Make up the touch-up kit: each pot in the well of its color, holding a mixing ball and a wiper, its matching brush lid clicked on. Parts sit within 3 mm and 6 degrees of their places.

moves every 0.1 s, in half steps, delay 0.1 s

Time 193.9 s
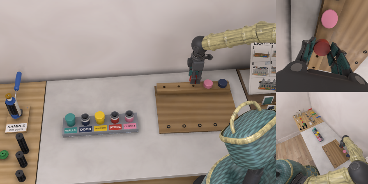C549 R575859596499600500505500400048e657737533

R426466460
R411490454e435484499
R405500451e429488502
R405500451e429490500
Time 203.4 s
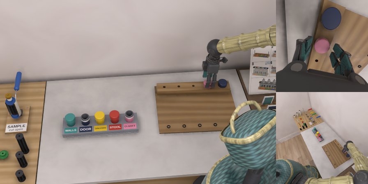C549 R597872598500600500505500400066e669742533

R500508498
R498502498
hold
hold
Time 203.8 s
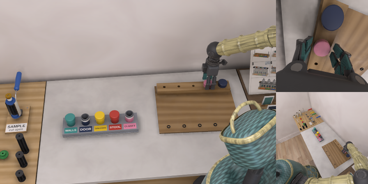C549 R597874598500600500505500400065e668743534

R500500500
hold
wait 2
R498488498
R498470498e512492488
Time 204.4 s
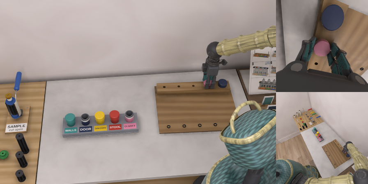C549 R597874598500600500505500400048e668742533

R500442498e520482479
R496422497e517472471
R474424487e499466473
R448438472e477466482
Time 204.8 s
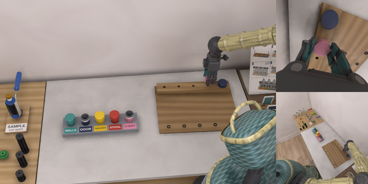C549 R596861597499600500505500400048e671737528

R424466460e453470492
R409488453e437476501
R403500450e430480504
R403500450e429482502
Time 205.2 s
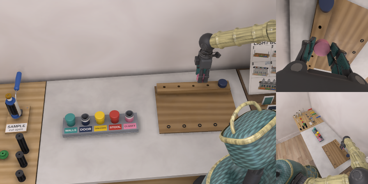C549 R579855589500600500505500400048e658731527

R405500451500498502500e429486502
R403500450e427486499
R403500450e425488499
R405500451500500500500e425490497
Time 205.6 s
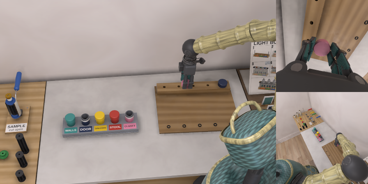C549 R558855578500600500506500400048e641727527

R405498451e425492497
R403498450e424494495
R403500450500498502500e424498493
R403500450e423500490
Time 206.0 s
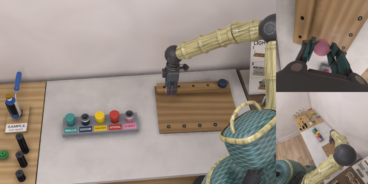C549 R537855567500600500506500400048e623726525

R405500453e423500488
R403498450e421502486
R403500450e422506484
R405500451500498500500e422508484
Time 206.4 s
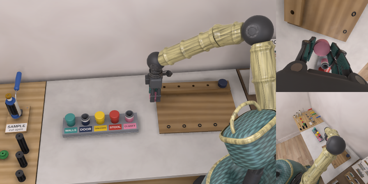C549 R516855556500600500507500400048e605726522

R411500454e428510483
R416500457e434510484
R429500465e446510486
R444500472e457508488
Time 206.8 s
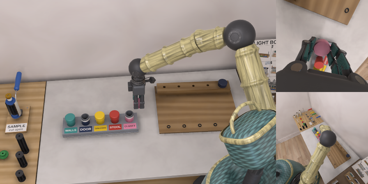C549 R496855546500600500508500400048e591728518

R463502481e471508491
R478500488e485504495
R491500494
hold
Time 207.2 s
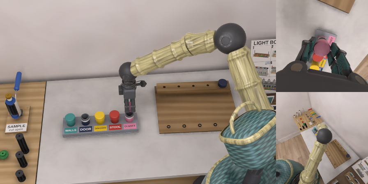C549 R489855542500600500508500400048e586730517

hold
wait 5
R500502500
R500510500
R500520500
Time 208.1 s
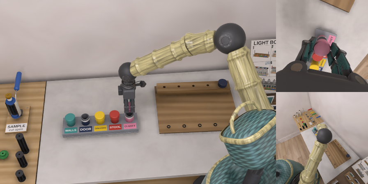C549 R489856542500600500508500400048e586730517

R498534498
R498540498
R500536500
R500526500
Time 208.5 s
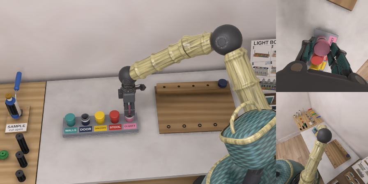C549 R489863542500600500508500400048e583733519

R500522500
R500520500
R500520500
R500520500
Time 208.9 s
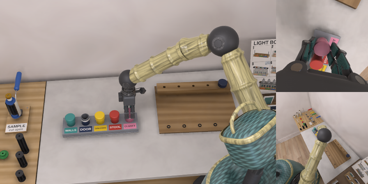C549 R489868542500600500508500400048e581735519

R500518500
R500520500
R500522500
hold
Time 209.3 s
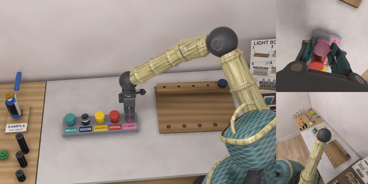C549 R489870542500600500508500400048e580736520

hold
R500510500
R500502500500500500518
R500500500
R500498500
